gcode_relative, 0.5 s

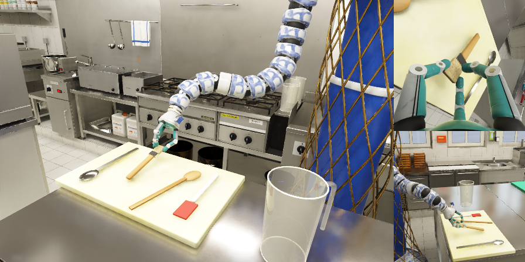R 783 -77 110, 52 44 -73, 84 -42 34, 31, tips 0 -28 146, 12 7 142, -23 14 146. Camera 916 907 585, -27 -89 -38, -96 28 3

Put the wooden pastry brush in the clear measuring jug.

G91 G1 X2.3 Y1.0 Z91.0 A-6.1 B7.1 C-0.4 S19.4
M100 (thumb) 0.0 -3.3 1.3
M100 (index) 5.4 2.7 2.1
M100 (middle) -4.4 2.0 1.5
